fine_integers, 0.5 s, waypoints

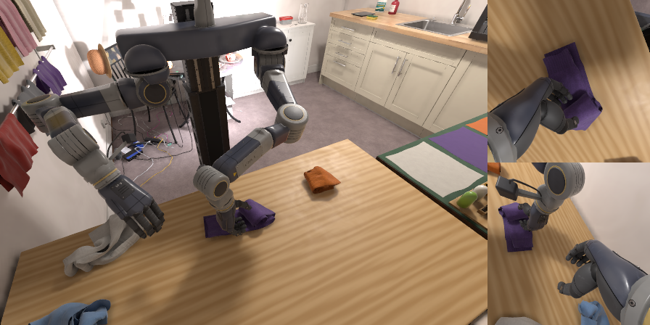R 428 -323 958, 0 0 -100, 81 58 0, 50, tips 15 14 124, 21 79 125, 4 80 125, -13 80 122, -28 82 109. L 437 -64 830, -10 78 -62, -8 61 79, 39, tips 15 -20 124, 21 -74 125, 4 -74 125, -13 -74 122, -28 -77 109. Base. Camera 840 -225 1449, -68 29 -67, 41 91 -3
42831,-32297,95758,14341,27948,44,5037,1450,1408,12405,2101,7936,12530,403,7954,12510,-1257,7983,12189,-2785,8199,10897,43695,-6356,83022,1832,-27724,-13487,3907,1474,-1999,12407,2089,-7400,12515,358,-7411,12524,-1293,-7418,12202,-2778,-7676,10948,0,0,0

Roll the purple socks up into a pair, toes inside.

42834,-32321,95749,14342,27944,41,5054,1462,1384,12405,2098,7887,12531,407,7978,12507,-1254,8004,12191,-2779,8219,10894,43759,-7414,84134,1668,-28863,-11323,4891,1466,-1501,12409,2092,-7934,12516,356,-7946,12527,-1294,-7916,12203,-2782,-8155,10950,-1,10,-2
